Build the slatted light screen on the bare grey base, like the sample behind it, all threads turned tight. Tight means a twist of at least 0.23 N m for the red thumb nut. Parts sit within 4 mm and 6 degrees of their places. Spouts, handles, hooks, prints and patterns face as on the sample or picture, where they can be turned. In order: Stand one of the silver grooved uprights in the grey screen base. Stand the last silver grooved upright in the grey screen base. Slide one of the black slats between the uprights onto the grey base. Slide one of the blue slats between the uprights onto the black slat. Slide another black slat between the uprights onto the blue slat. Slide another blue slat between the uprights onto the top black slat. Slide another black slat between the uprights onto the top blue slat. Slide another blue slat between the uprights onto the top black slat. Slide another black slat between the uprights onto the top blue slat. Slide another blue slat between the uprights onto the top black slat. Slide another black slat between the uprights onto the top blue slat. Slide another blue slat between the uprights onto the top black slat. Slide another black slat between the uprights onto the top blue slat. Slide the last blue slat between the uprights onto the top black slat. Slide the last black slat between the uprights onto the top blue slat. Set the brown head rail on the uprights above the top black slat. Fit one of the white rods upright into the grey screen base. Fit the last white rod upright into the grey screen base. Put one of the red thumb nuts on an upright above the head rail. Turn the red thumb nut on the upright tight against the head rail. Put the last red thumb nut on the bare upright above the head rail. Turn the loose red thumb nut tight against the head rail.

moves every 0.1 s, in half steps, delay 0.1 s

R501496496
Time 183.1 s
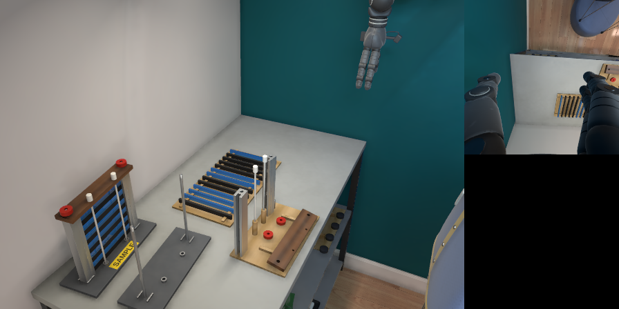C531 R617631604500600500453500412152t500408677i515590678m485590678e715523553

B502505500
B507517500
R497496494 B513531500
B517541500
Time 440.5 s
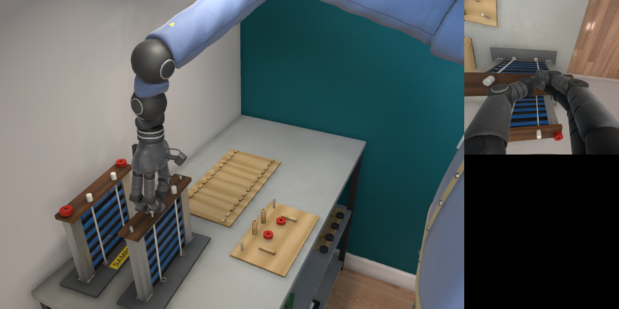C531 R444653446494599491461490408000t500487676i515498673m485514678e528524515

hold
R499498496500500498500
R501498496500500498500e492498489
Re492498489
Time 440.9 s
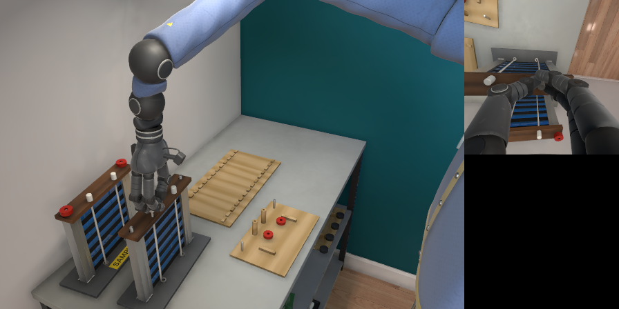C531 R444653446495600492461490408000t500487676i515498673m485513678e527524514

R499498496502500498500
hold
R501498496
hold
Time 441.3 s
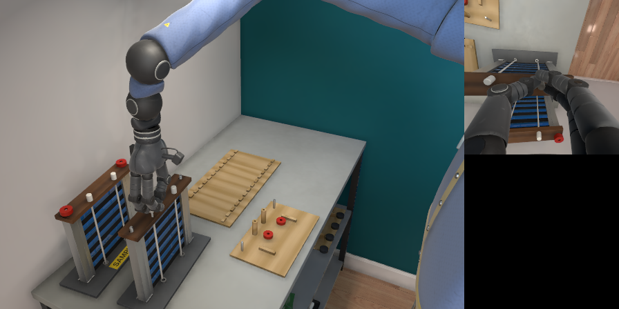C531 R443653446497600492461492408000t500487676i515498673m485513678e526523512

hold
R500502498
R499506496502500500500
R499510496
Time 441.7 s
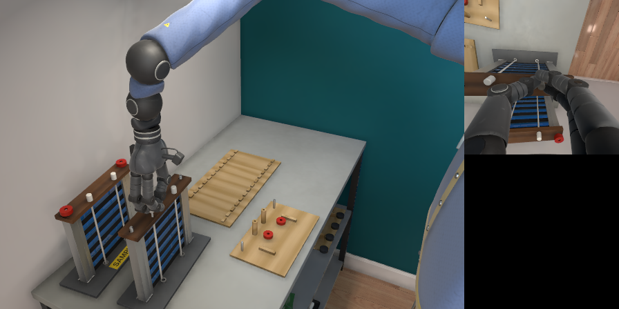C531 R444653446497600492461492408000t500487676i515498673m485513678e526523512

R499510496
R502508498
R502508498
hold
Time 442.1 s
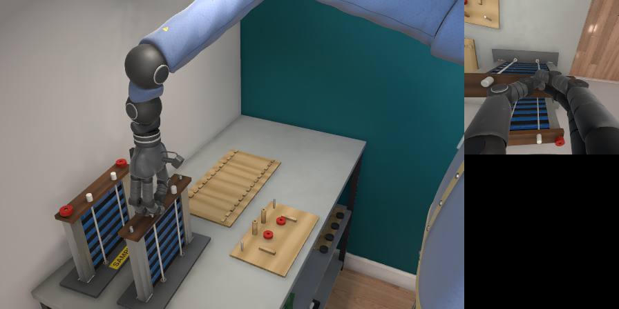C531 R443655446497600493461493408000t500487676i515498673m485513677e525524512

hold
R501500496
R501494496
R501488496
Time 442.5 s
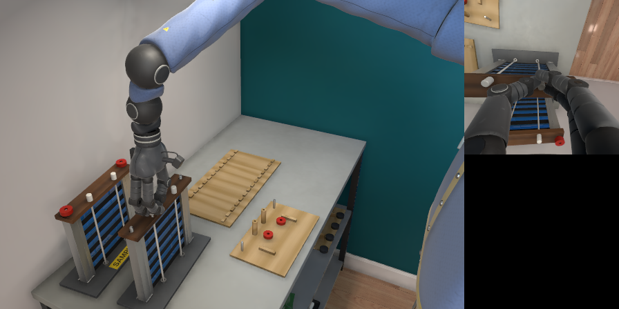C531 R443655446497600493461493408000t500487676i515498673m485513677e525524512

R501482496
hold
hold
hold
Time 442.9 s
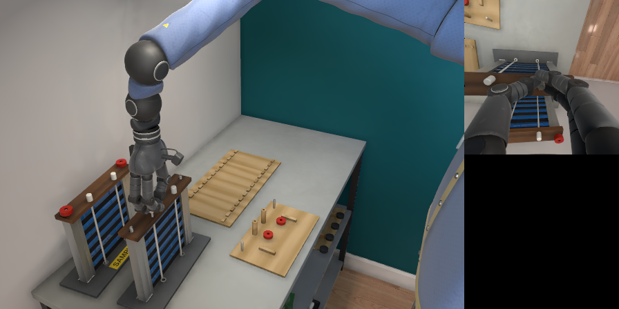C531 R443653446497600493461493408000t500487676i515497673m485513677e525523512

hold
R501502496500500498500
R501506496
R499510496
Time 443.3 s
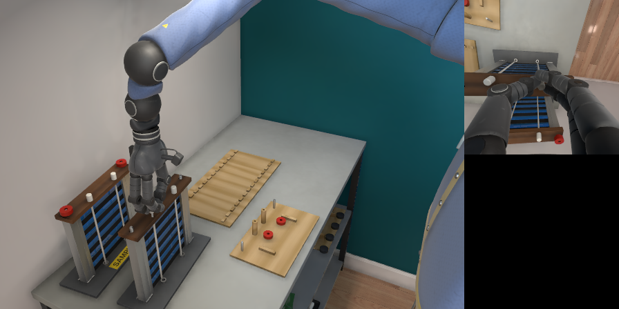C531 R444653446498600493461493408000t500487676i515497673m485513677e525523511

R499510496
R501508496
R501506496
R501504496
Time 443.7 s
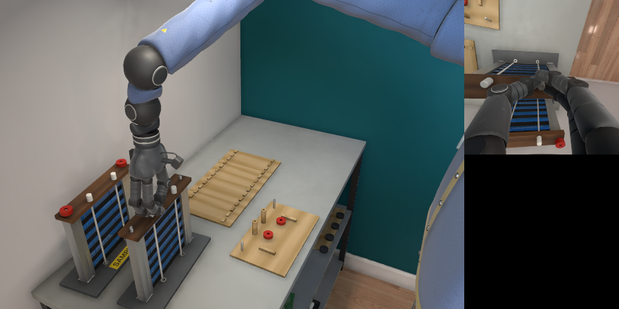C531 R443656446499600493460493408000t500487676i515497673m485513677e524525511

hold
hold
hold
Rt500511496i500496498m500484493
Rt500501500i500499500m500499500
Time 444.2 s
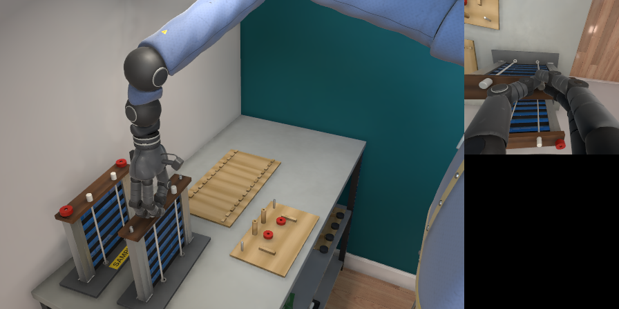C531 R444656446499600493461493408000t500487676i515497673m485513677e524525511

Rt500499500i500501500m500501500
Rt500498500i500503500m500502500
Rt500497499i500504499m500503499
R502498498502500500500t500492499i500515502m500508499
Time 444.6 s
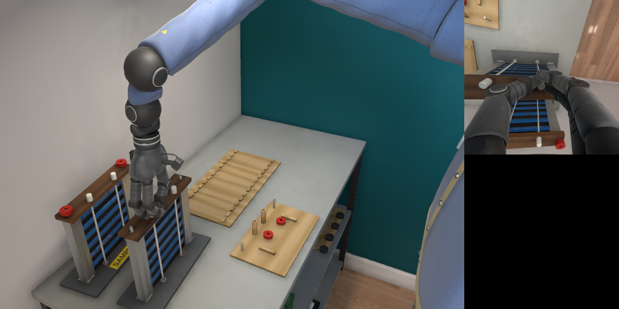C531 R443656446498600493461493408001t500484677i515500673m485516678e524525511

Rt500485500i500522504m500513500
Rt500489500i500521504m500508500
Rt500495501i500514503m500504501
hold
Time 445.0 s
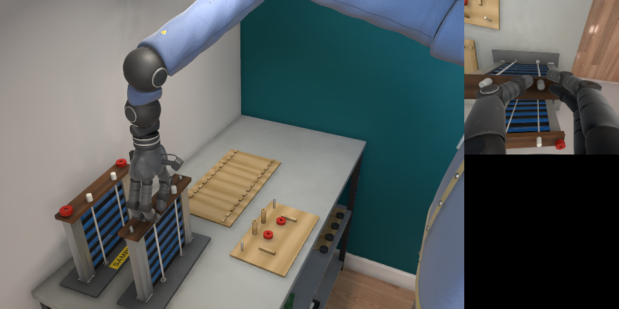C531 R443656446499600494461494408030t500471676i515521677m485526678e524525511

R501486496i500504501
R499464496
R513450506500496500500e515468505
R539456521502490500500
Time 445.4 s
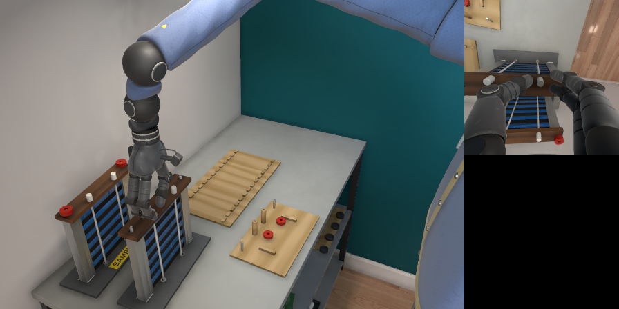C531 R443652446499600493461493408033t500472677i515526678m485527678e525523511

R562480537502484500500
R583514551502480500500
R591538560504476499500e551508553
R593548559504476497500e553508553
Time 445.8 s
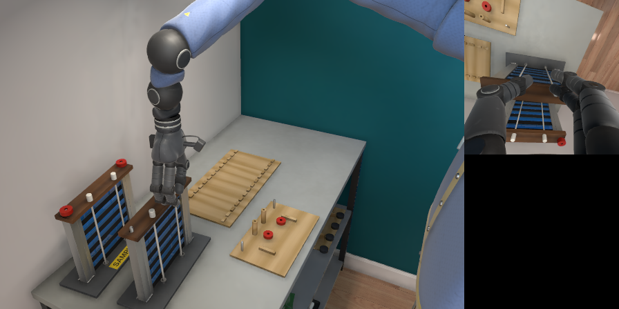C531 R458651455499600495473495404033t500472677i515526678m485527678e534518519

R588548556502478498500e553516551
R587552559502480500500e555524553
R585554559504480499500
R587556561504480499500
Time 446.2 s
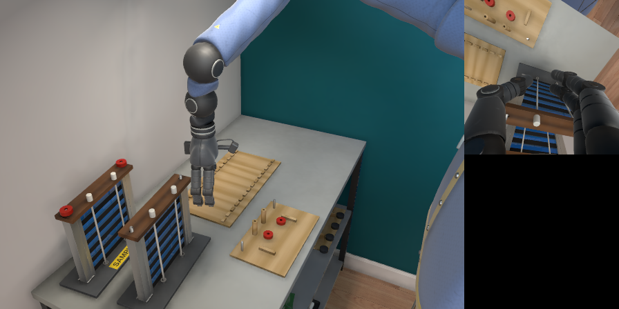C531 R474661467500600496487496401033t500472677i515526678m485527678e546521531

R587558561502478500500e569552560
R587556561502476500500e578570564
R585556561502474500500e591586570
R585556559502468500500e596590565
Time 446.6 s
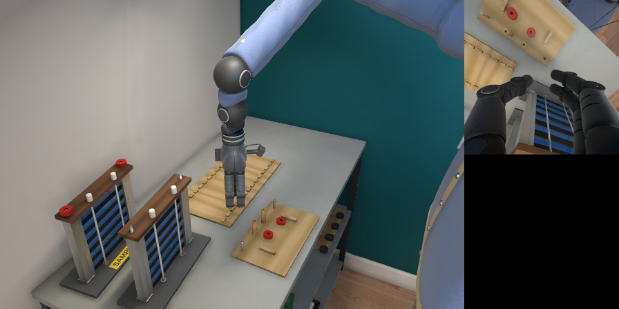C531 R495675483500600498506498400033t500472677i515526678m485527678e561530543

R585556559502464500500e598584554
R587556559502458502500e592558541
R585554559502454502500
R585554559502450502500
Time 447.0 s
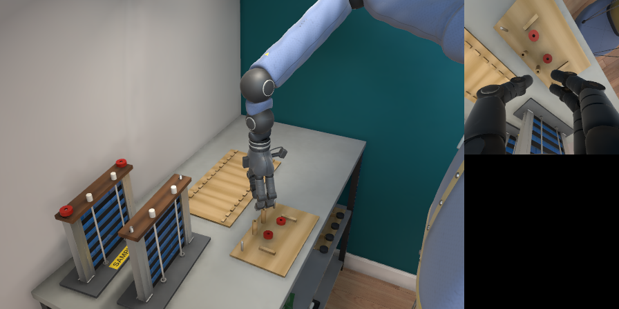C531 R513688496500600499535499406033t500472677i515526678m485527678e581546556

R579558550502454500500e587544526
R563556541502462500500
R542554529502472500500e569574517
R519548515500486502500e549572509
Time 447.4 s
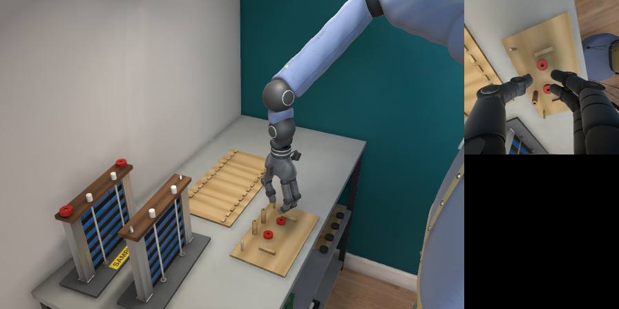C531 R528699506500600500560500420033t500472677i515526678m485527678e598554561

R511538504500494500500e525546505
R502516500e506518501
Re504502501
hold
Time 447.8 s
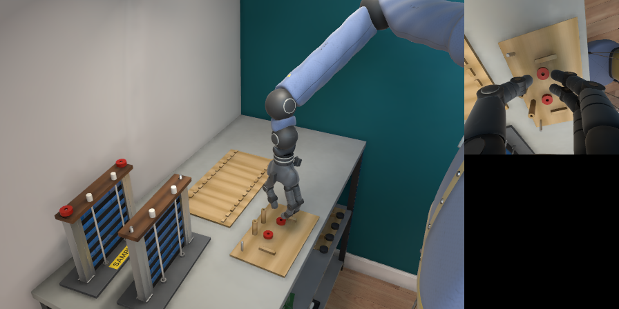C531 R530707509500600500565500424033t500472677i515526678m485527678e604564562

hold
hold
hold
hold
hold
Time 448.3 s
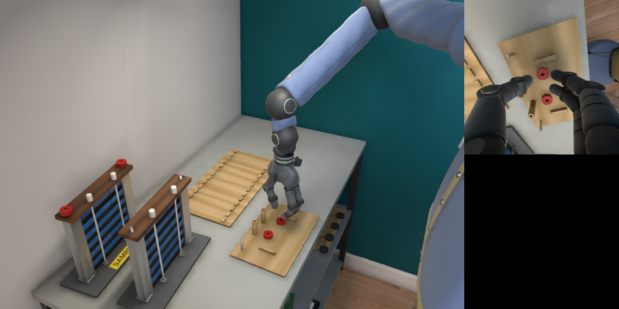C531 R530707509500600500565500424033t500472677i515526678m485527678e604564562

R500516498
R500534498
R500540498
R500534498
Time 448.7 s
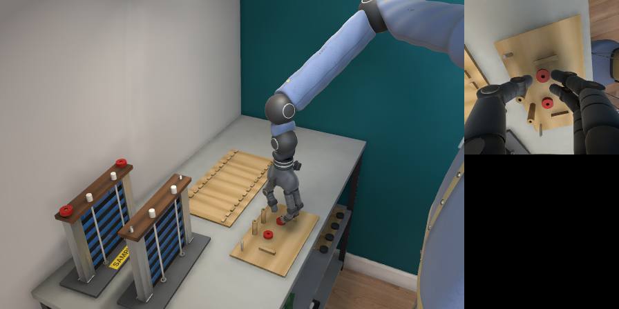C531 R530712509500600500565500424033t500472677i515526678m485527678e603566562

R501526496
R501520496
R500510498
R500502498
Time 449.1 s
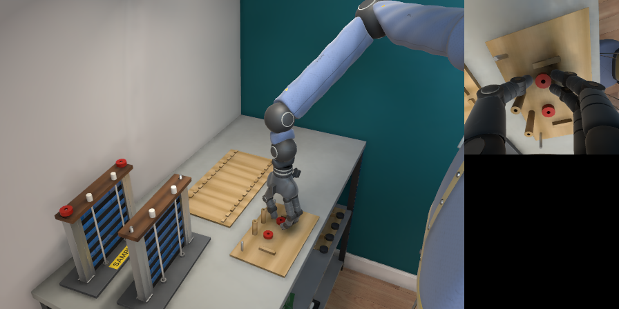C531 R530718509500600500565500424033t500472677i515526678m485527678e601570561

hold
Rt500499500
Rt500505500i500496501m500495500
Rt500506500
Ri500495500m500494500
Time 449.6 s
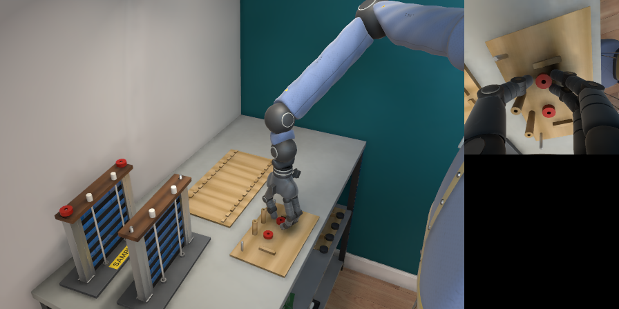C531 R530718509500600500565500424029t500474677i515525678m485525678e601570561

Rt500506500i500494500m500494500
Rt500502499i500498499m500499499
Rt500506498i500496498m500496498
Rt500510496i500493497m500493497
Rt500513495i500490497m500490497
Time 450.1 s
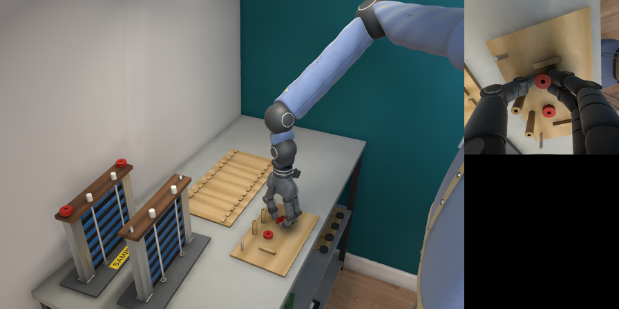C531 R530718509500600501565500424023t500477677i515522678m485522678e601570561

Ri500491497m500491497
hold
hold
R502474498e507484503
R502448498500498500500e511468504
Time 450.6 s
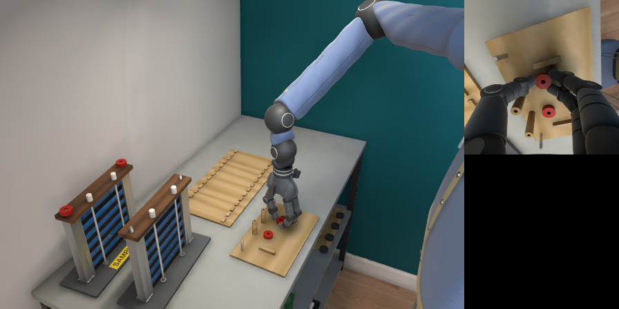C531 R530718509500600500565500424022t500478676i515522678m485521678e601570561

R495422497500488500500
R491410496500474500500
R487426496502456500500
R483450495502442498500e485470499
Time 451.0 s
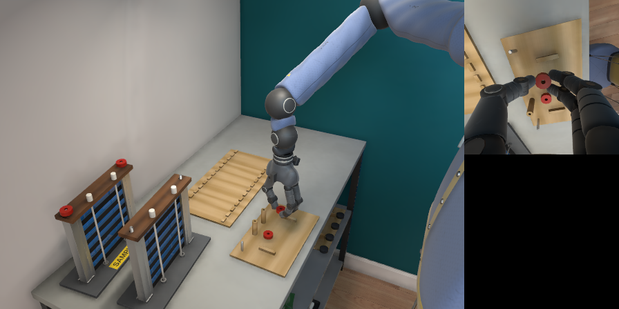C531 R529704509499600500572501431022t500478676i515522678m485521678e604562562

R478464494500436498500e477474496
R478464494500434498500e481472496
R476460492500432500500e485470497
R474458491500434500500e478472494
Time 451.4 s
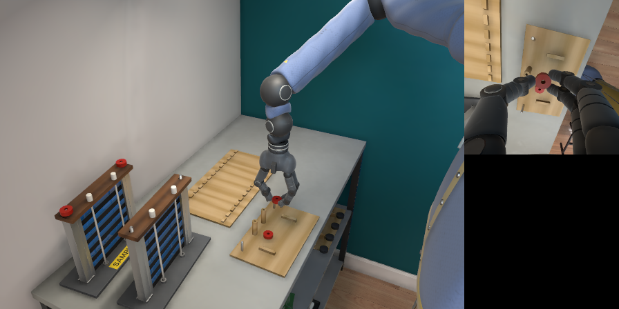C531 R525695508500600501595500470022t500478676i515522678m485521678e600555562

R466450490500434500500e472466491
R457448488500436500500
R448438486502434500500
R442432483502434498500
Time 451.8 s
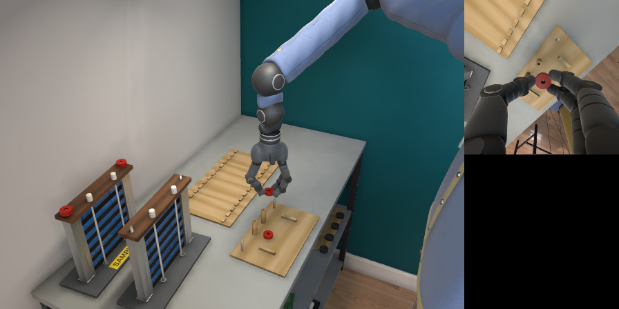C531 R518685506500600500598500518022t500478676i515522678m485521678e595548560

R433426480500434500500e451446479
R429422479500434500500e448444475
R427418480502434500500
R425418480502434500500
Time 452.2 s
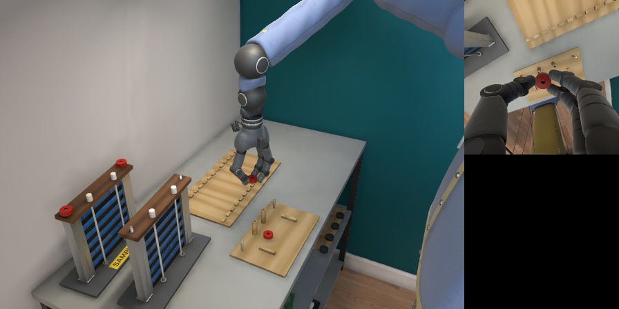C531 R504670503500600501578500563022t500478676i515522678m485521678e584536555

R425422480500434500500
R426428478500434500500e451448467
R428438477500434500500
R429446479502434500500
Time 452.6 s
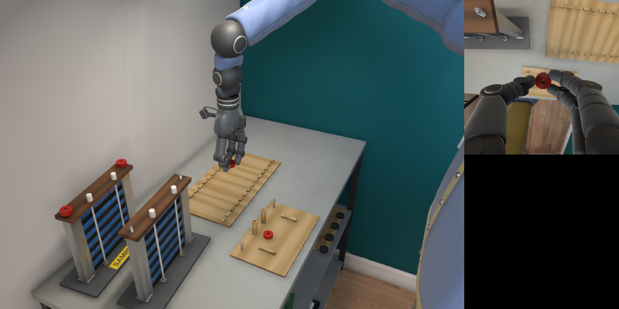C531 R489656500499600501544499590022t500478676i515522678m485521678e573525548

R433460480502434500500
R435468478500434502500
R439478479500434502500
R441486479500438502500e452482464
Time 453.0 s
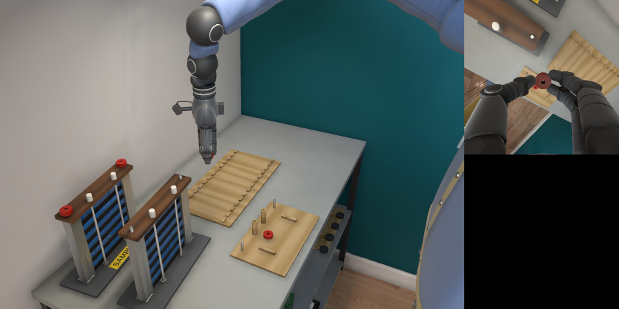C531 R474646495499600502496498600022t500478676i515522678m485521678e562517540

R450502481500448500500
R462516485500460500500
R480532492500476502500
R493534495
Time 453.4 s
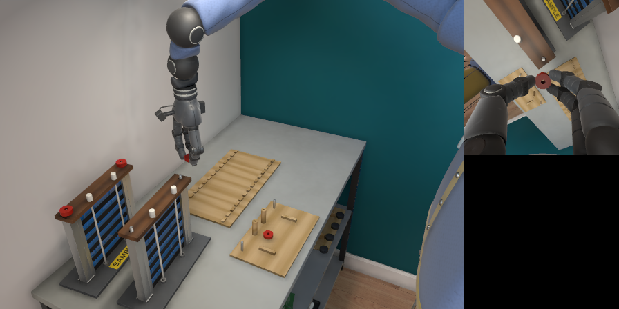C531 R462645492499600501456499590022t500478676i515522678m485521678e552515533

R502522498
hold
hold
hold
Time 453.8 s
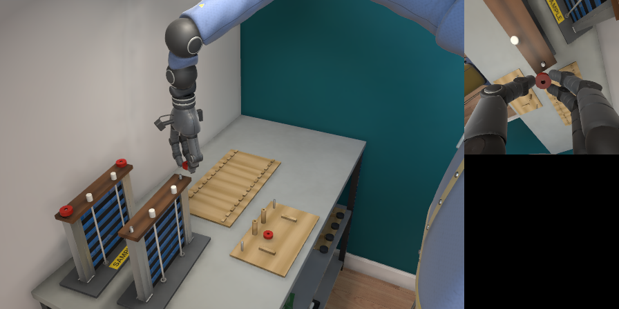C531 R460651492498600501450498586022t500478676i515522678m485521678e550518533

R501498496
hold
R502498498500498500500
R502498498
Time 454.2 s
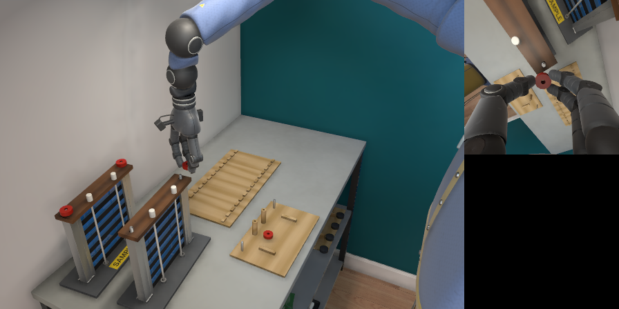C531 R460651491498600501450498586022t500478676i515522678m485521678e550518533

hold
hold
hold
R487500486
R473502479
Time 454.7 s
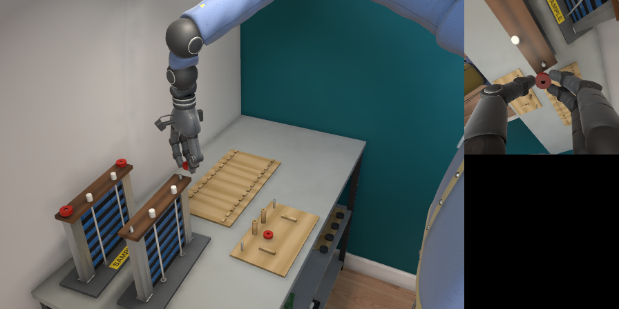C531 R460651491498600501449498586022t500478676i515522678m485521678e551518533

R471506479
R480508483
R492508489
R499506496
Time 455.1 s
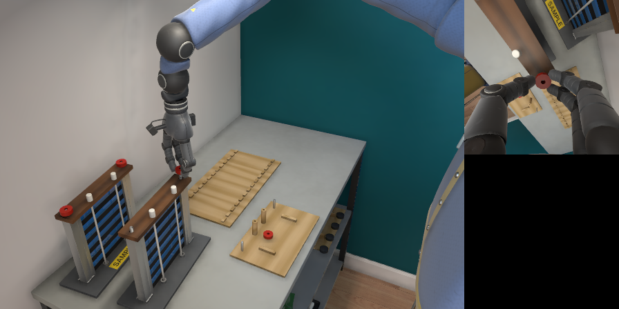C531 R455653488498600501449498586022t500478676i515522678m485521678e545520530

R502506500
R502506498
hold
hold
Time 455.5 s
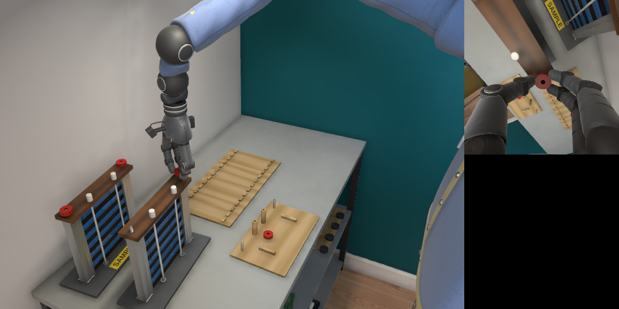C531 R455654488498600501449498586021t500478676i515522678m485521677e545520530

hold
R502502500
R504498501
hold
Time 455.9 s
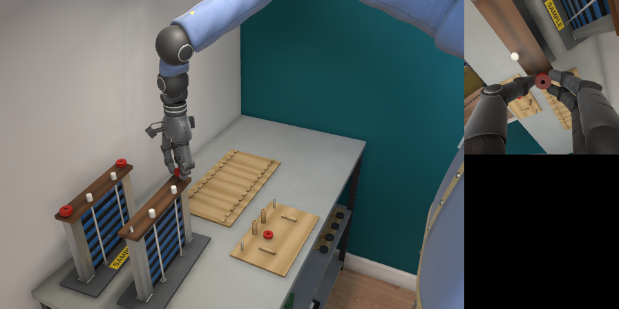C531 R455654488498600501449498586021t500478676i515522678m485521677e545521530

R506500497
hold
R502494491
hold
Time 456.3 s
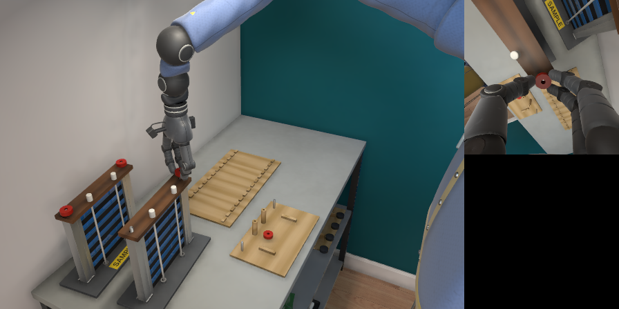C531 R455655488498600501449498586021t500478676i515522678m485521678e545521530

R500496492
R498496492
R497496494
R497496496
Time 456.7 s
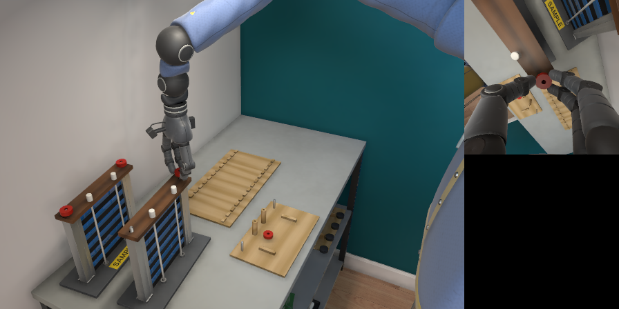C531 R455655488498600501449498586021t500479676i515523678m485522678e545520530

R498496498
hold
R500496500
R502496500
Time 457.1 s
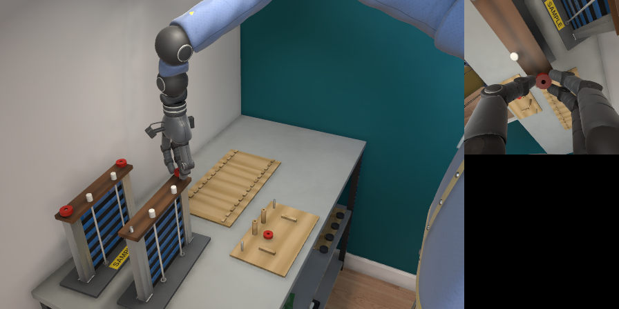C531 R455655488498600501449498586021t500478676i515523678m485522678e544521530

R504496499
R503498495
hold
R501500494
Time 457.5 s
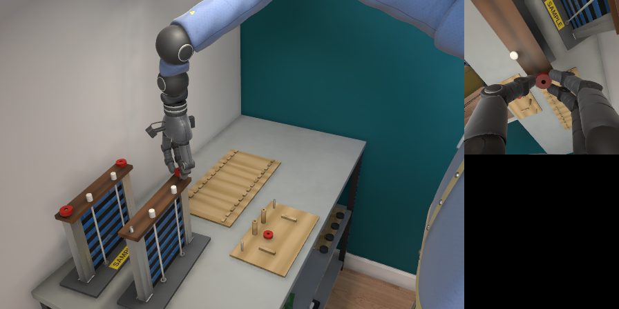C531 R455655488498600501449498586021t500478676i515523678m485522678e545521530

R501502496
hold
hold
hold
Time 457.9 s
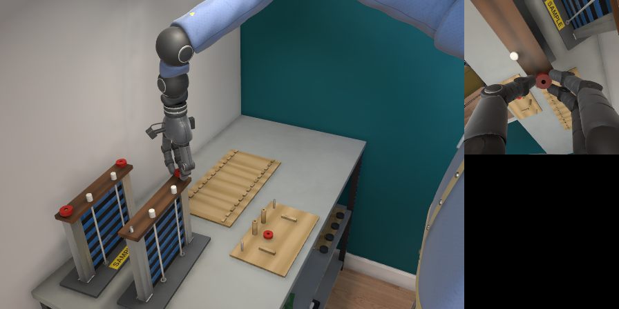C531 R455655488498600501449498586021t500478676i515523678m485522678e545521530

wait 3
R501496496
hold
hold
R499500496500542498500t500509497i500490497
R497502496497586496500t500508497i500491497
R497504496497602496500t500508498m500492498e498540511
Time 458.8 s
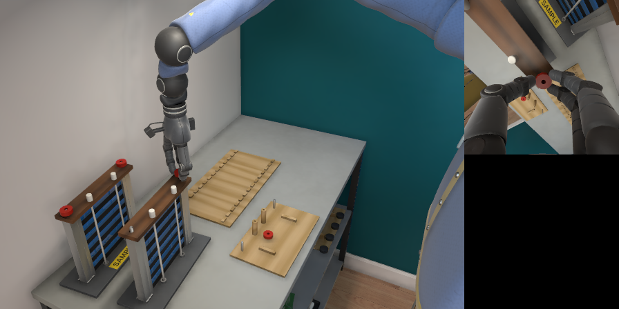C531 R455655488499600501468499595022t500478676i515523678m485522678e544522530

R497500496498600500500t500507498i500492498
R499498496500600500500
R499498496500598500500
R499498496500598500500i500493498m500493498e497530505
